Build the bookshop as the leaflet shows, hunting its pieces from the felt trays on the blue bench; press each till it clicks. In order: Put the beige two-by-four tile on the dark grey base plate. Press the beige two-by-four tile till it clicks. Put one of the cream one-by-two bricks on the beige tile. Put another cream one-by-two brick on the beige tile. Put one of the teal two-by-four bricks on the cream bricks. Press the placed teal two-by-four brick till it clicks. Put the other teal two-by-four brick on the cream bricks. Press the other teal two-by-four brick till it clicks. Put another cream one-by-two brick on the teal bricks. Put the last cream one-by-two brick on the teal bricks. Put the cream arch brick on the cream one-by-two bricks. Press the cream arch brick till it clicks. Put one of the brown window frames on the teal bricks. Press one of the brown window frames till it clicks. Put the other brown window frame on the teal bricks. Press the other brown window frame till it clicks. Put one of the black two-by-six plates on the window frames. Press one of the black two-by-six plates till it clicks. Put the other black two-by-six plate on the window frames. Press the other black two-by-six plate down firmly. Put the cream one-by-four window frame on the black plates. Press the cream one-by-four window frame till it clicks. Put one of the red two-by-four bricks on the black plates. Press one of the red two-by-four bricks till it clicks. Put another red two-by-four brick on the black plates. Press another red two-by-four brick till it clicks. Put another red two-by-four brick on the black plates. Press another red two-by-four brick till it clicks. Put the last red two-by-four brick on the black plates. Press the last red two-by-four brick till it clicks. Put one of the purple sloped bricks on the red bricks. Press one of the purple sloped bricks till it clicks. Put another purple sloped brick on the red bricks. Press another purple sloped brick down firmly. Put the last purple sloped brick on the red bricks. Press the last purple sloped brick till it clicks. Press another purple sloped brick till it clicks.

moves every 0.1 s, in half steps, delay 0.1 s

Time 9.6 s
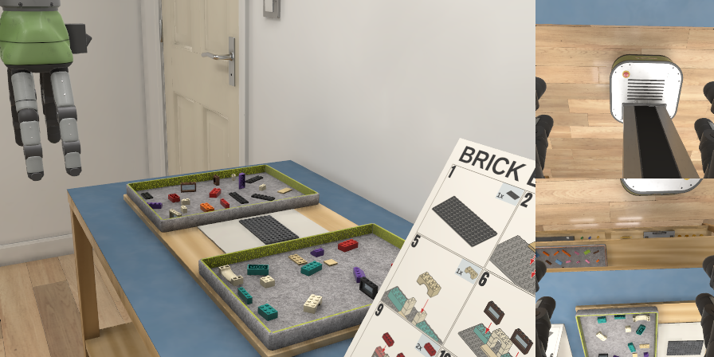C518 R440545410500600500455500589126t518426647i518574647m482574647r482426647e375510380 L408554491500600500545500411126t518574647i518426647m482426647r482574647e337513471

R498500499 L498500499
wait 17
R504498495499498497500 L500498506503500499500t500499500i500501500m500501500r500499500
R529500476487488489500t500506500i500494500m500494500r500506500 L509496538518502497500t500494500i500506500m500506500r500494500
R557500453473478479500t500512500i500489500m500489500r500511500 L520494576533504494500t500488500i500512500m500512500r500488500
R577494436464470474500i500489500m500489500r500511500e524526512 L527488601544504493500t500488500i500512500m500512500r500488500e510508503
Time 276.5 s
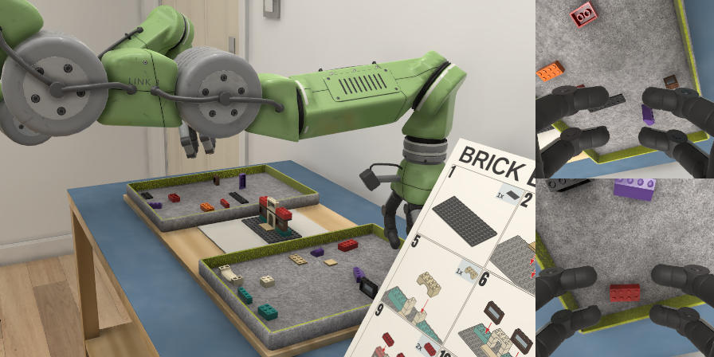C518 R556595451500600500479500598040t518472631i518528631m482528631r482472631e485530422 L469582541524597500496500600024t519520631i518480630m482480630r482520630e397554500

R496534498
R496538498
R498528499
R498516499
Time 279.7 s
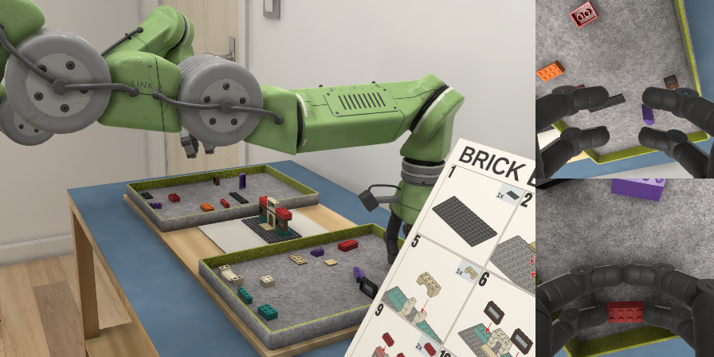C518 R556603451500600500479500598000t518493632i518506632m482522630r482478631e485532422 L469582541524597500496500600024t519520631i518480630m482480630r482520630e397554500

Rt500501498i500494497m500496499
Rr500504499
hold
hold
hold
Rt500502499
hold
Ri500497498
Rt500501498
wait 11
Ri500498498
hold
Rt500501499
Ri500498499
hold
R496494498
R498488499
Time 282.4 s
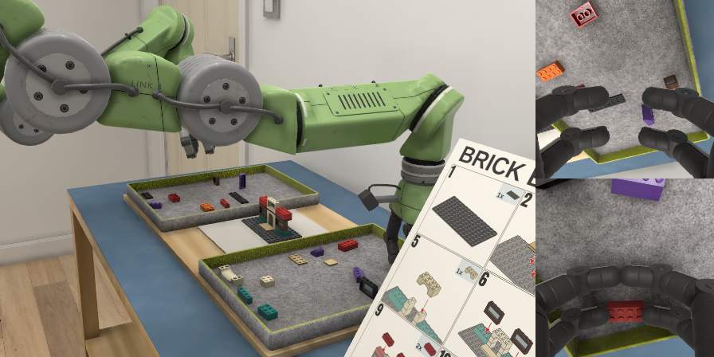C518 R556603451500600500479500598000t518491630i518504630m482521630r482479630e485532422 L469582541524597500496500600024t519520631i518480630m482480630r482520630e397554500

R498478499m500497499
R498466499
R496464498
R498466499
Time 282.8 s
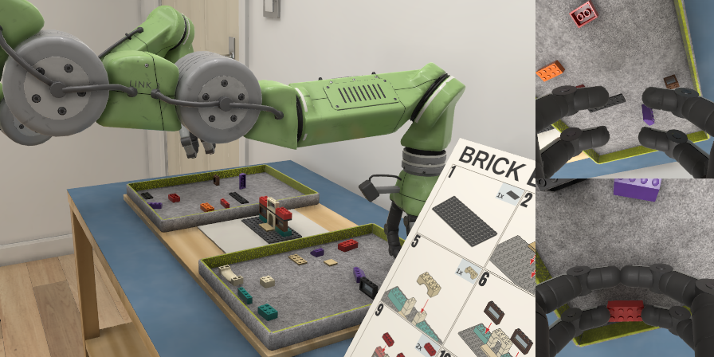C518 R556598451500600500479500598000t518491630i518504630m482521630r482479631e484531422 L469582541524597500496500600024t519520631i518480630m482480630r482520630e397554500

R498480499
hold
hold
hold
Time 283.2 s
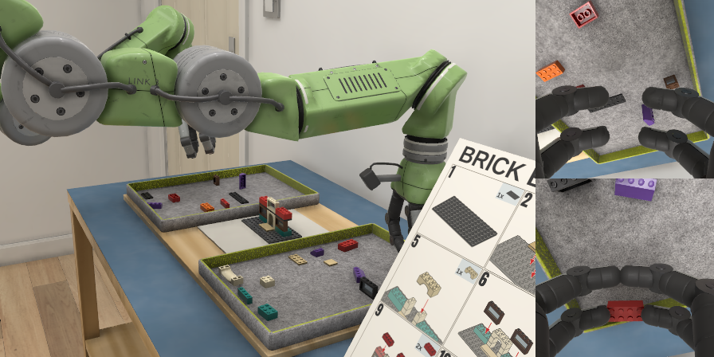C518 R556595451500600500479500598000t518491630i518504630m482521630r482479631e485530422 L469582541524597500496500600024t519520631i518480630m482480630r482520630e397554500

hold
hold
hold
hold
Ri500497499
hold
hold
hold
hold
hold
hold
hold
hold
hold
hold
hold
hold
hold
Ri500498499
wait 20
R488494505500516500500
R479488514500534500500
R468484526500554500500e481506511
R463482533500568500500
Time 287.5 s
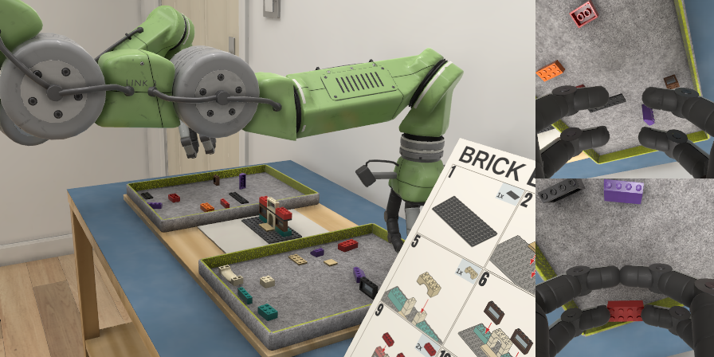C518 R555594452500600500490500600000t518490630i518503630m482521630r482479631e483530422 L469582541524597500496500600024t519520631i518480630m482480630r482520630e397554500

R458482537502578501500
R456482538503582499500
R453484539502584501500
R456486538504584502500
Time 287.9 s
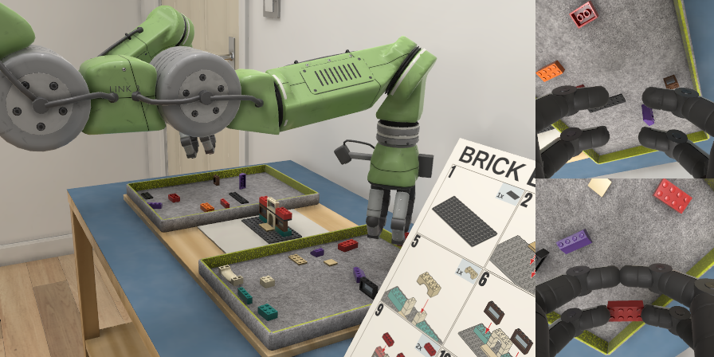C518 R547591459500600501541499591000t518490630i518503630m482521630r482479631e477530424 L469582541524597500496500600024t519520631i518480630m482480630r482520630e397554500

R456488538504584502500
R456490538502584501500
R456490538502584501500e475496514
R456492538504584502500e476506512
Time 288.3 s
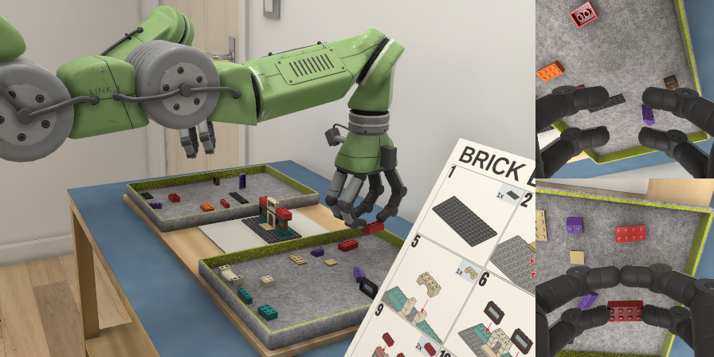C518 R538588468501600502585498553000t518490630i518503630m482521630r482479631e471528426 L469582541524597500496500600024t519520631i518480630m482480630r482520630e397554500

R456494538504584502500e476506512
R456496538502584501500e477500513
R456496538502584501500e478504516
R456498538502586501500i500499499e479504514
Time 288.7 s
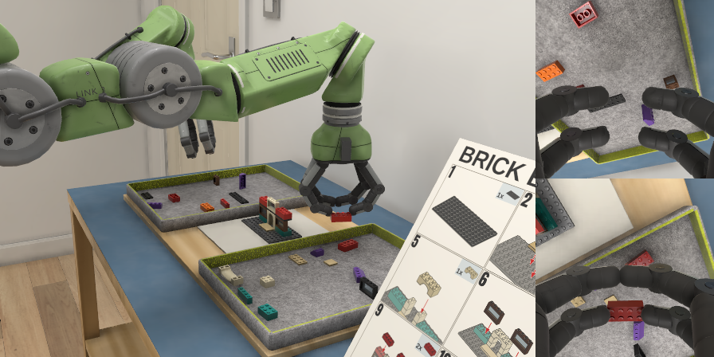C518 R530587476502600503600498497000t518490630i518503630m482521630r482479631e465529429 L469582541524597500496501600024t519520631i518480630m482480630r482520630e397554500

R456500538502586501500
R457502536504584502500e481502515
R459504535504580502500e481506515
R462502534502574501500i500498499
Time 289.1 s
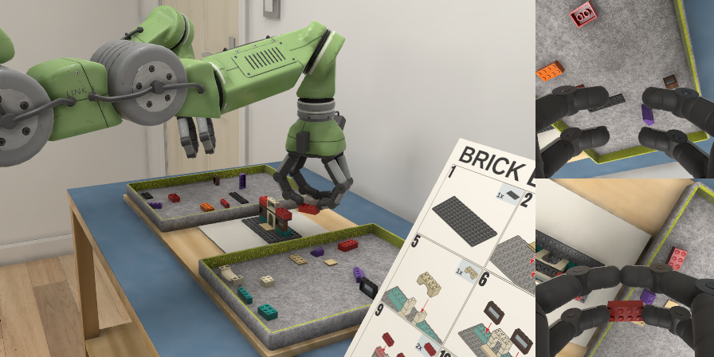C518 R521587484503600503581499441000t518491630i518504630m482521630r482479631e460529431 L469582541524597500496500600024t519520631i518480630m482480630r482520630e397554500

R468502526502560501500
R477502518502542501500
R487502507500522500500
hold
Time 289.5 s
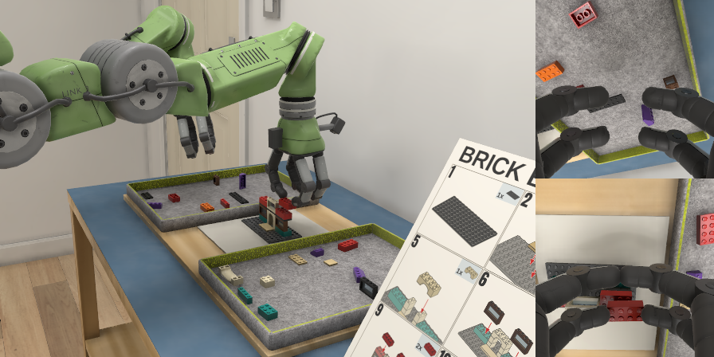C518 R515588490504600502549500413000t518491630i518504630m482521630r482479631e457529434 L469582541524597500496501600024t519520631i518480630m482480630r482520630e397554500

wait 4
R499498497
hold
Ri500497499
hold
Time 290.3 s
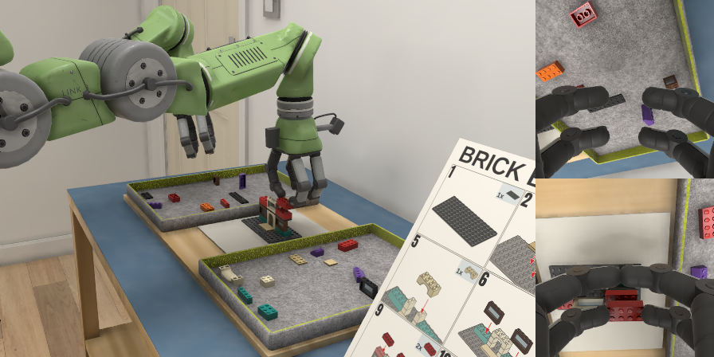C518 R514588490504600502546500411000t518490630i518503630m482521630r482479631e457529434 L469582541524597500496501600024t519520631i518480630m482480630r482520630e397554500

hold
R499500497
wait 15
Ri500498498
hold
hold
Ri500498499
hold
hold
hold
hold
hold
hold
hold
hold
hold
hold
hold
R496506503
R495514504497498501500e504510509
R496512503e504516509 Le504502502
R499504502500500500500e504514505 Le504498502
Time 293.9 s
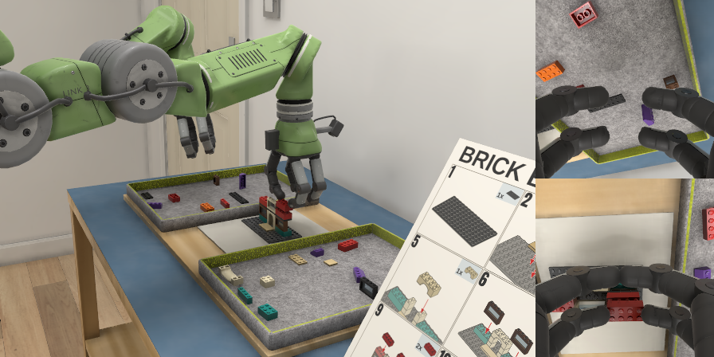C518 R514590491504600501546499411000t518491630i518504630m482521630r482479631e457529435 L469582541524597500496500600024t519520631i518480630m482480630r482520630e397554500

R498500499
R495500497
R496500498
hold
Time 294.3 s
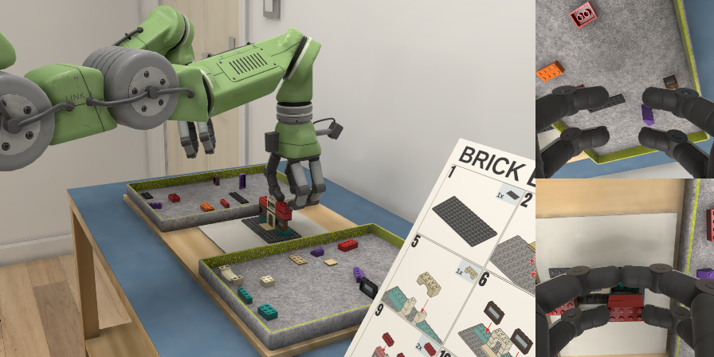C518 R514591491504600501546499411000t518491630i518504630m482521630r482480630e457531435 L469582541524597500496501600024t519520631i518480630m482480630r482520630e397554500

hold
hold
hold
R499500497
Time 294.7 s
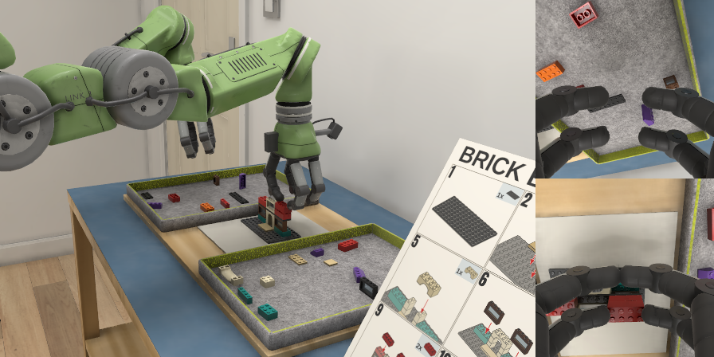C518 R514591491504600501546499411000t518491630i518504630m482521630r482480630e457531435 L469582541524597500496501600024t519520631i518480630m482480630r482520630e397554500

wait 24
Rt500502500
hold
hold
hold
hold
R499496497
R499494497
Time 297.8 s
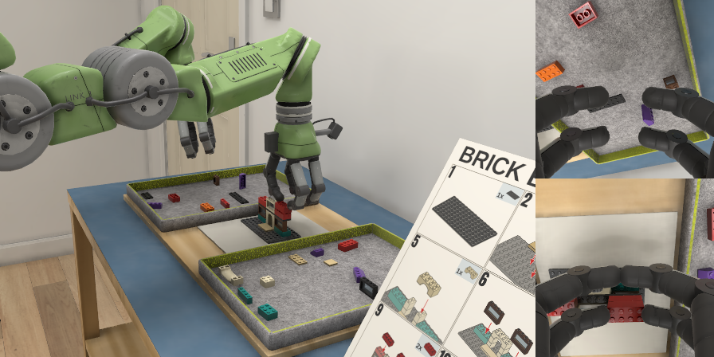C518 R514591491504600501546499411000t518491630i518504630m482521630r482480630e457531435 L469582541524597500496501600024t519520631i518480630m482480630r482520630e397554500

hold
hold
hold
Rt500501499
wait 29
R497500496505500496500
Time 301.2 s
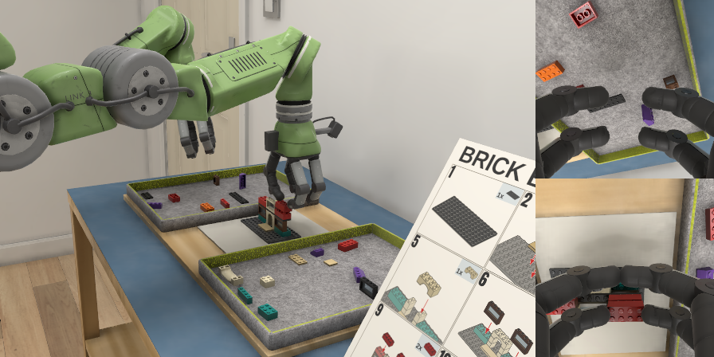C518 R514590491504600501546499411000t518491630i518504630m482521630r482480631e457531435 L469582541524597500496501600024t519520631i518480630m482480630r482520630e397554500

R496502495507502490500
R494502495506502492500
R496500495
R498500499
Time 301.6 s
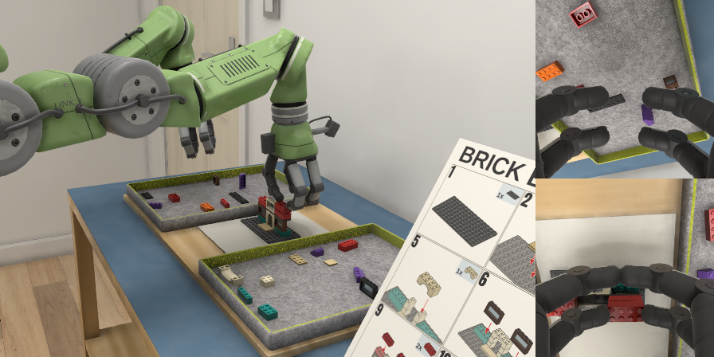C518 R513590491508600505546500411000t518491630i518504630m482521630r482480631e455534432 L469582541524597500496501600024t519520631i518480630m482480630r482520630e397554500

R502502501
R500502500
R496500498
hold
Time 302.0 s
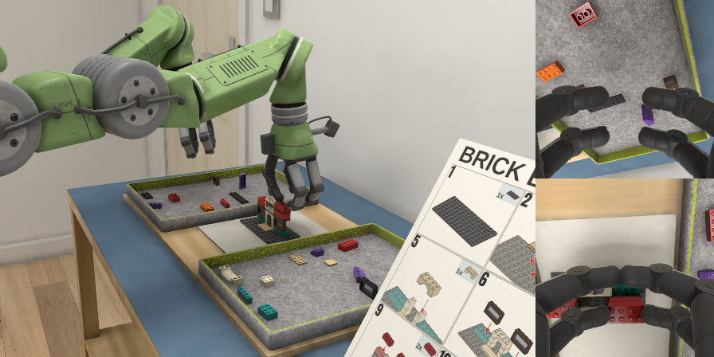C518 R514590491508600505546500411000t518491630i518504630m482521630r482480630e455534433 L469582541524597500496501600024t519520631i518480630m482480630r482520630e397554500

R497500496
R499500497
hold
hold
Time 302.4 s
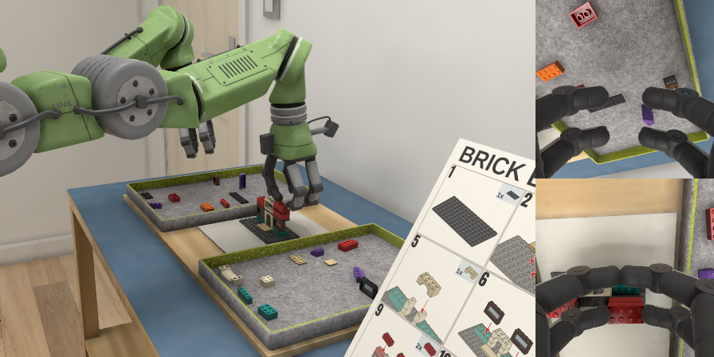C518 R513590491508600505546500411000t518491630i518504630m482521630r482480630e454534432 L469582541524597500496501600024t519520631i518480630m482480630r482520630e397554500

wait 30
R499502497
R499504497
R499502497
R499498497
Rt500497500i500504500m500499500r500501500
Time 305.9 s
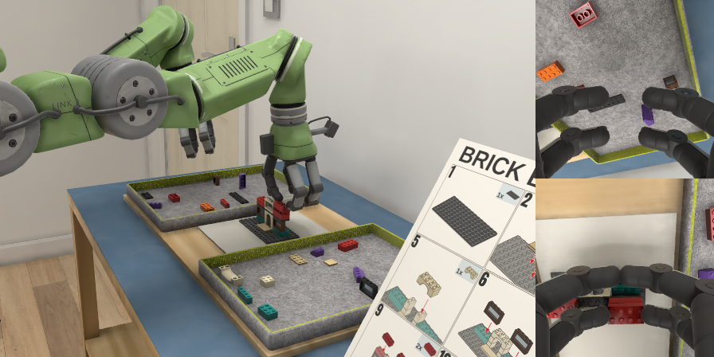C518 R513590491508600505546500411000t518491630i518504630m482521630r482479630e455534432 L469582541524597500496501600024t519520631i518480630m482480630r482520630e397554500

Rt500489501i500515501m500502500r500498500
Rt500484500i500522500m500504500r500495500
Rt500486500m500505500
hold
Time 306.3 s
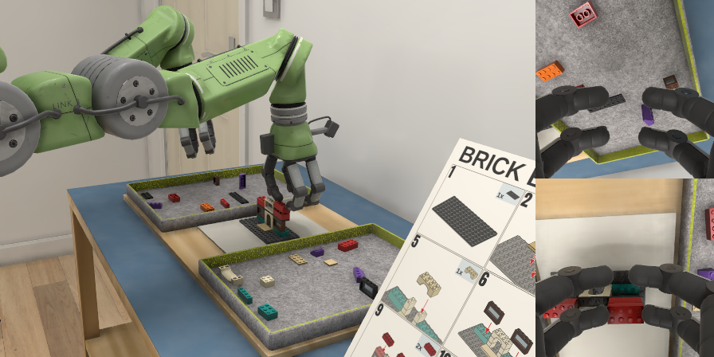C518 R513590491508600505546500411018t518481631i518515631m482522630r482478630e455534432 L469582541524597500496501600024t519520631i518480630m482480630r482520630e397554500

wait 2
Rt500501500
hold
Ri500499500
R499490497
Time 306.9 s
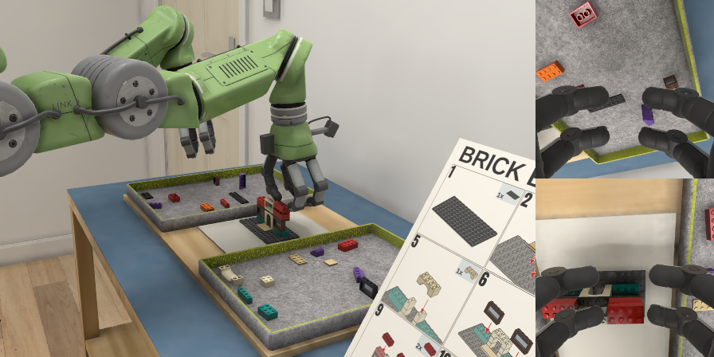C518 R513590491508600505546500411036t518474630i518526630m482526630r482475631e454534432 L469582541524597500496501600024t519520631i518480630m482480630r482520630e397554500

R499484497t500503500i500498500m500498500r500503500
R494488495495500509500t500505500i500495500m500495500r500505500
R490498493491500518500
R492500494493500514500i500495500m500495500r500505500
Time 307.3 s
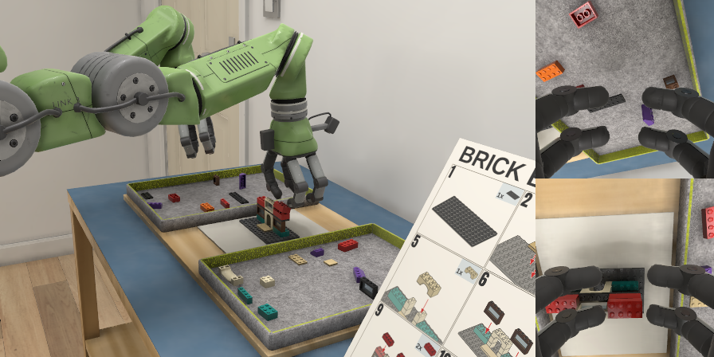C518 R513589490506600504545500411031t518477630i518524630m482524630r482477630e455532433 L469582541524597500496500600024t519520631i518480630m482480630r482520630e397554500

Rt500502500i500495500m500495500r500505500
Rt500502500i500495500r500505500
Rt500503500i500495500m500495500r500505500
Rt500503500i500495500m500495500r500505500
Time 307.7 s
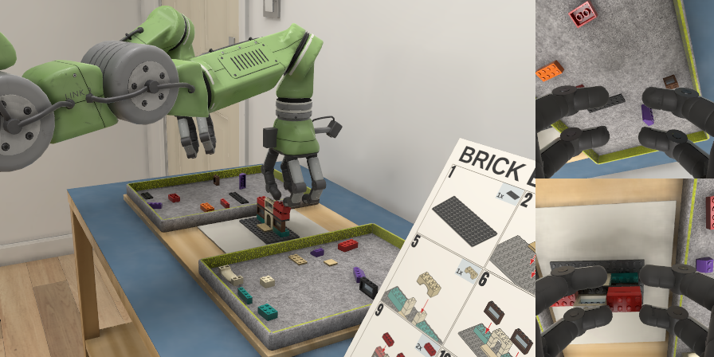C518 R512589490500600500545500411022t518480630i518518630m482519630r482482631e457529434 L469582541524597500496501600024t519520631i518480630m482480630r482520630e397554500

Rt500504500i500495500r500505500
Rt500504500i500495500m500495500r500505500
Rt500504500i500495500m500495500r500505500
Rt500504500i500495500r500505500
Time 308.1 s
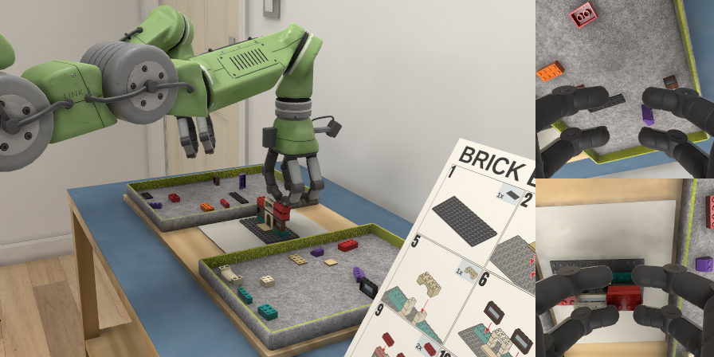C518 R512589490500600500545500411012t518484631i518513630m482514630r482488631e457529434 L469582541524597500496501600024t519520631i518480630m482480630r482520630e397554500

R499500497t500504500i500495500m500495500r500505500
R497508496t500504500i500495500m500495500r500505500
R497520496t500504500i500496500r500504500
R496532495t500504500m500496500
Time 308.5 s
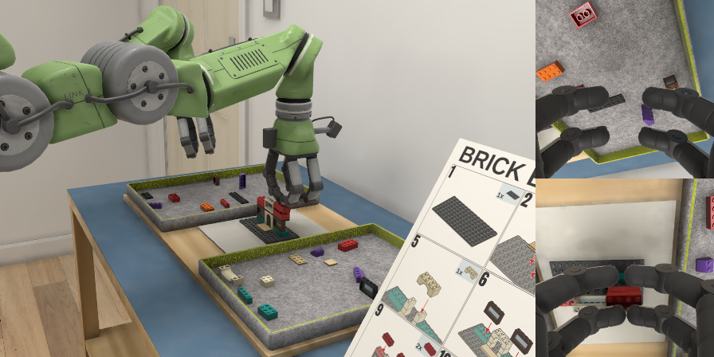C518 R512589490500600500546500411002t518489631i518507630m482508630r482493631e457530434 L469582541524597500496501600024t519520631i518480630m482480630r482520630e397554500

R493544492t500505500
R493544492t500502500m500499501r500499501
R493536492t500501498i500496498m500498501r500502501
R496514495t500501498r500503502
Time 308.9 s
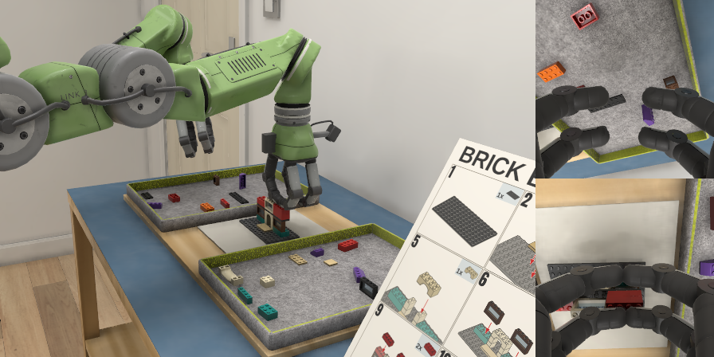C518 R512591490501600501545501411000t518493631i518506631m482507628r482494627e458531434 L468582541524597501496500600024t519520631i518480630m482480630r482520630e397554500

R499488497
R499474497t500498499i500501499m500502502r500499502
R499466497t500493500i500509500m500509501r500491501
R495468497t500489501i500515500m500512500r500486500
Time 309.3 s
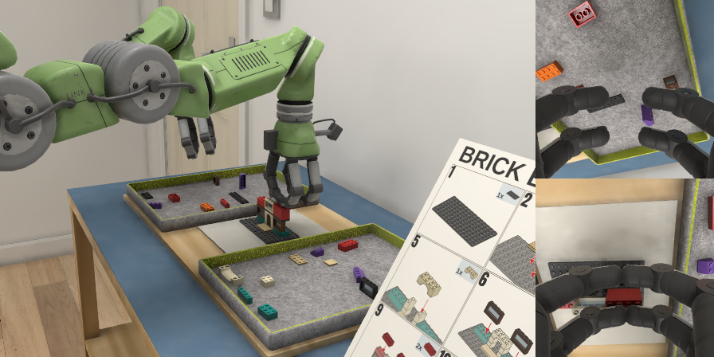C518 R512589490500600500545500411000t518492630i518505630m482508630r482494630e458529435 L469583541524597500496501600024t519520631i518480630m482480630r482520630e397554500

R496472498t500490501m500511501r500487501
R498482499t500494500
R501490498
Rr500499500
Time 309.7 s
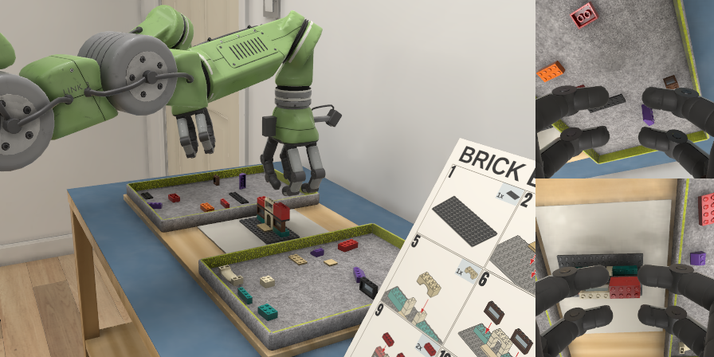C518 R512584490500600501546500411022t518481631i518518630m482519630r482481630e457527434 L469582541524597500496500600024t519520631i518480630m482480630r482520630e397554500

hold
hold
hold
R505498494500486500500t500498500i500503500m500503500r500498500
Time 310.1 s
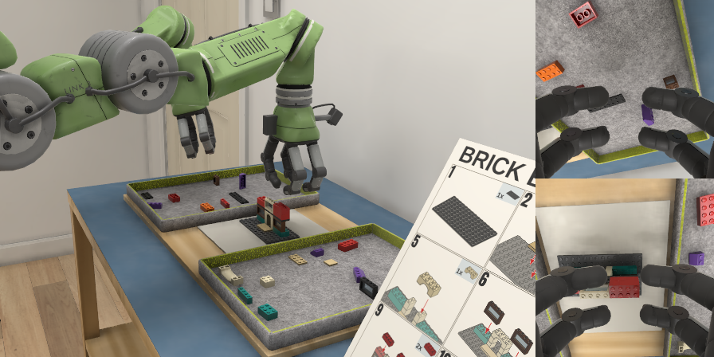C518 R512584490500600500545500411024t518480631i518520630m482520631r482480631e457526434 L469582541524597500496501600024t519520631i518480630m482480630r482520630e397554500

R514498487500470500500t500492501i500508500m500508500r500492500
R525498481500452500500i500508500
R532500476500440500500t500494500
R537502472500430500500t500498499
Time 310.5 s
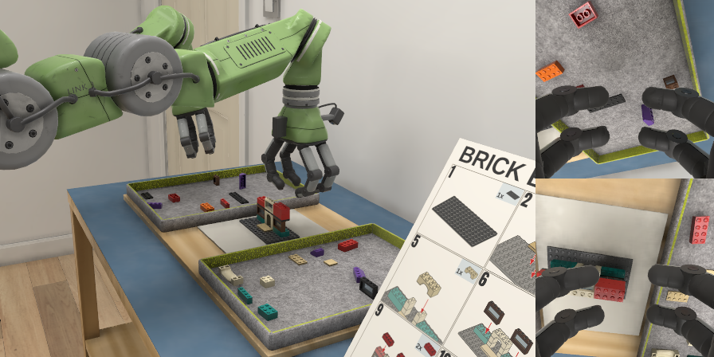C518 R516584487500600500566500425038t518473631i518526631m482526631r482474631e459527434 L469582541524597500496501600024t519520631i518480630m482480630r482520630e397554500

R538504470500426500500
R538508470501424498500
R538510470501424498500
R539516468500424500500
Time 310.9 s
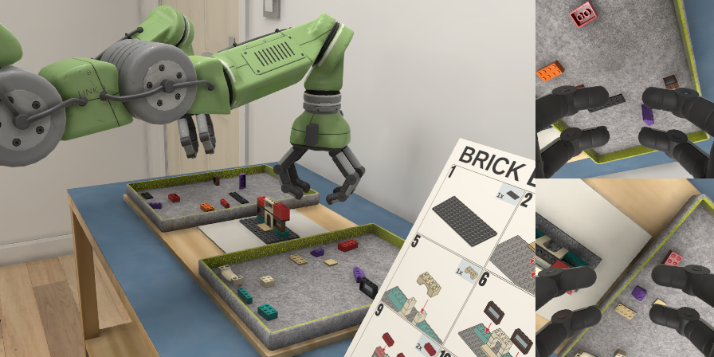C518 R524585482500600500595500467040t518472630i518528631m482528631r482472631e464529433 L469582541524597500496501600024t519520631i518480630m482480630r482520630e397554500

R540518471500424500500
R540522471501424498500
R538524470501424498500
R535526471500428500500
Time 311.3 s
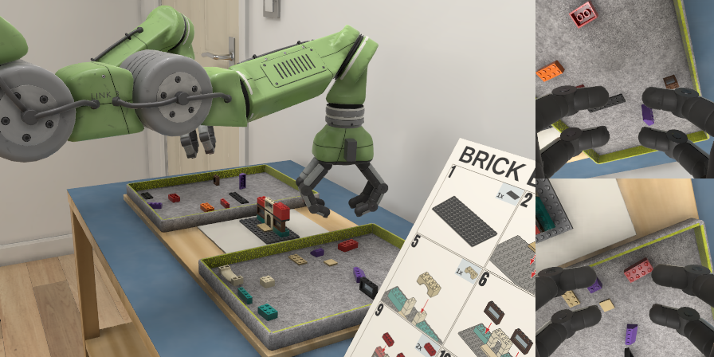C518 R532589476500600500598500520040t518472630i518528631m482528631r482472631e469532431 L469582541524597500496500600024t519520631i518480630m482480630r482520630e397554500

R533524474501434498500
R526522480501448498500
R516516486501464498500
R506506492500482500500
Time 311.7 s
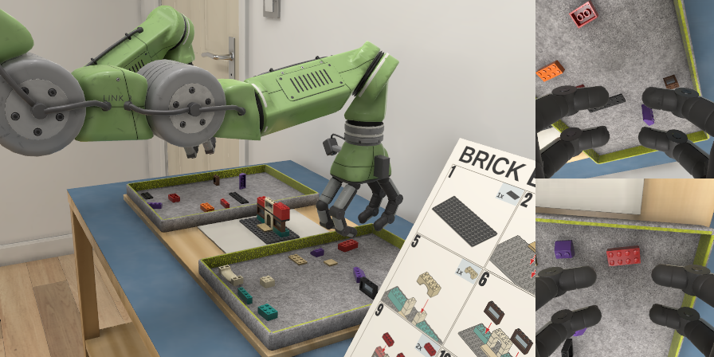C518 R539594471500600500581500558040t518472630i518528631m482528631r482472631e473535430 L469582541524597500496500600024t519520631i518480630m482480630r482520630e397554500

hold
R498498499
hold
R498502499
R498516499501500498500
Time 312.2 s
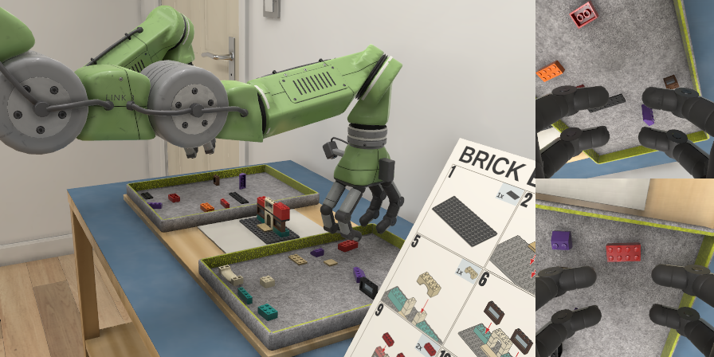C518 R539595471499600500578500562040t518472630i518528631m482528631r482472631e474535430 L469582541524597500496500600024t519520631i518480630m482480630r482520630e397554500

R496532500
R496536500
R496530500
R498516499
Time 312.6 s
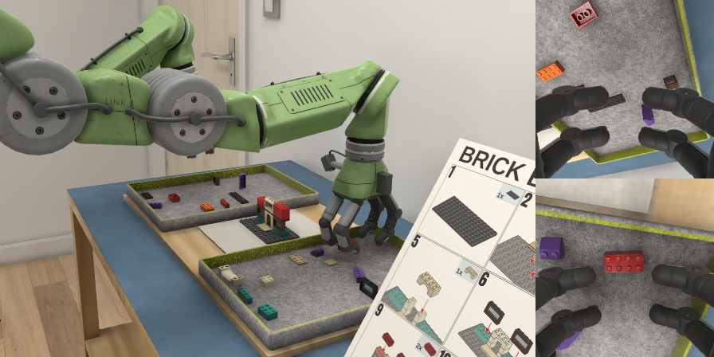C518 R539601471500600500578500563040t518472630i518528631m482528631r482472631e473537429 L469582541524597500496500600024t519520631i518480630m482480630r482520630e397554500

R498506499498498499500
R498498499
Rt500505500i500497500m500497500r500503500
Rt500507500i500495500m500495500r500505500
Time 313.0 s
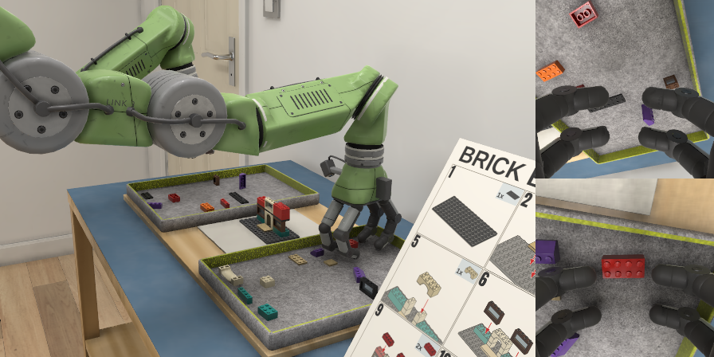C518 R539603471500600500578500563040t518472630i518528631m482528631r482472631e473538430 L469582541524597500496500600024t519520631i518480630m482480630r482520630e397554500

Rm500495500
Ri500495500m500495500r500505500
Ri500495500m500495500r500505500
Ri500495500m500495500r500505500
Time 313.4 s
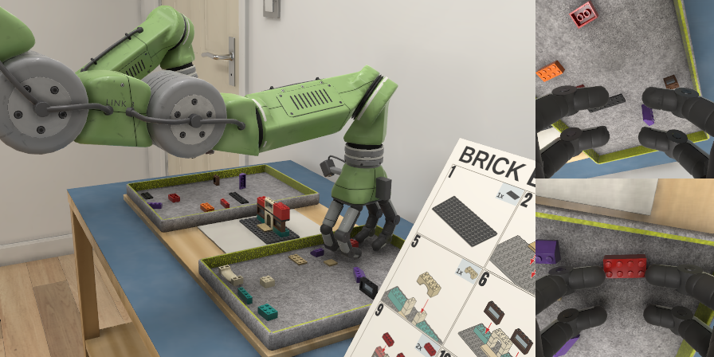C518 R539603471500600500578500563028t518479630i518523631m482522631r482478631e473538430 L469582541524597500496500600024t519520631i518480630m482480630r482520630e397554500

Rt500497500i500501500m500495500r500505500
Ri500501500m500495500r500505500
Rm500495500r500505500
Rm500495500r500505500
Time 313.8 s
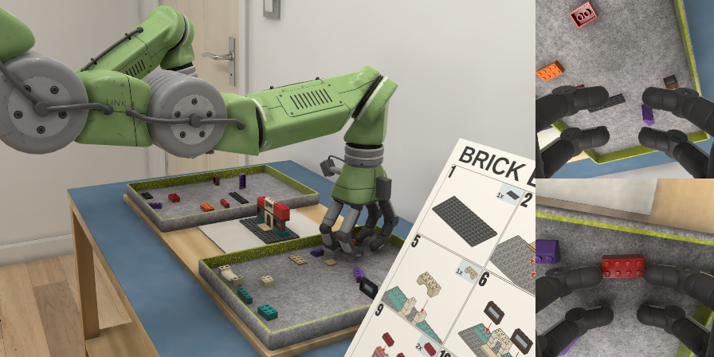C518 R539603471500600500578500563030t518476630i518522631m482516631r482483631e473538430 L469582541524597500496500600024t519520631i518480630m482480630r482520630e397554500

Rm500495500r500505500
Rm500495500r500505500
Rm500495500r500505500
Rm500495500r500505500
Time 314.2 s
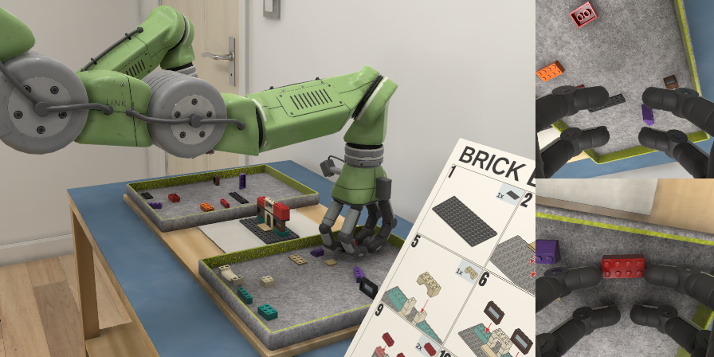C518 R539603471500600500578500563031t518476630i518522631m482511631r482489631e473538430 L469582541524597500496500600024t519520631i518480630m482480630r482520630e397554500

Rm500495500r500505500
Rt500502500i500499500m500498500r500503500
Rt500507499i500495498m500497498r500503498
Rt500506500i500497499m500497499r500503499
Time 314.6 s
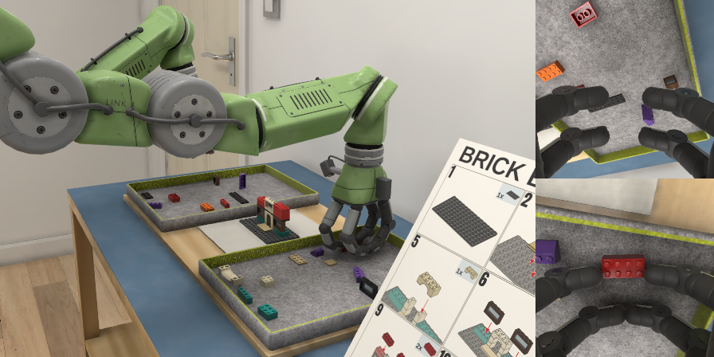C518 R539603471500600500578500563030t518477630i518522631m482507631r482493631e473538430 L469582541524597500496500600024t519520631i518480630m482480630r482520630e397554500

Rt500503500i500498500r500503500
Rt500504499i500497499m500497498r500503498
Rt500505498i500494497m500494496r500506496
R499496497
R499490497i500494498m500495497r500505497
